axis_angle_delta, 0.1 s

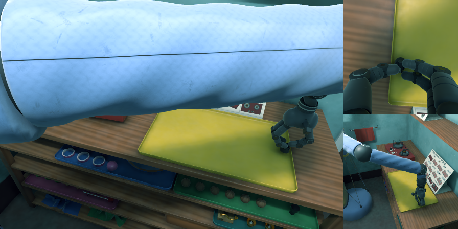R 776 -800 49, 1 1 -100, -12 99 1, 5, tips 0 -15 159, 15 12 160, -15 12 160. Base. Camera 13 -562 677, 75 24 -61, 33 -94 5

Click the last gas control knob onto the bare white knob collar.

position: -0.2 1.5 1.7; rotation: 0.39 0.92 -0.02 0.1; gripper: 0.0; thumb: 0.0 0.9 -0.7; index: 0.0 -0.8 -0.5; middle: 0.0 -0.8 -0.4
base: 0.0 0.0 0.0
